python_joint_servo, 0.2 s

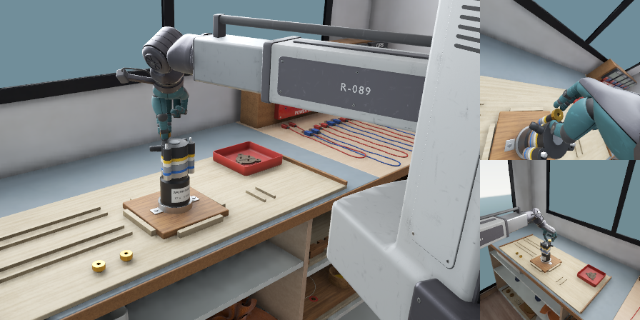R joints -35 89 131 -30 -67 54, 658 339 200, -1 -2 -100, 97 -23 -1, 26, tips 14 27 121, 24 66 123, 7 70 123, -7 29 66, -17 31 58. Torso joints 710. Base. Camera -399 533 572, 87 -31 -38, -32 -95 3
arm.servo_j([-0.612, 1.557, 0.131, -0.515, -1.162, 0.947])
arm.gripper.move(0.026)
arm.move_thumb(0.014, 0.027, 0.121)
arm.move_index(0.024, 0.066, 0.123)
arm.move_middle(0.007, 0.070, 0.123)
arm.move_ring(-0.007, 0.029, 0.066)
arm.move_little(-0.017, 0.031, 0.058)
torso.move(0.710)
base.move(0.000, 0.000, 0.000)

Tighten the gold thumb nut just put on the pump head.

arm.servo_j([-0.523, 1.554, 0.104, -0.173, -0.933, 0.284])
arm.move_thumb(0.015, 0.027, 0.122)
arm.move_index(0.024, 0.067, 0.123)
arm.move_middle(0.007, 0.069, 0.123)
arm.move_ring(-0.009, 0.029, 0.073)
arm.move_little(-0.017, 0.031, 0.065)
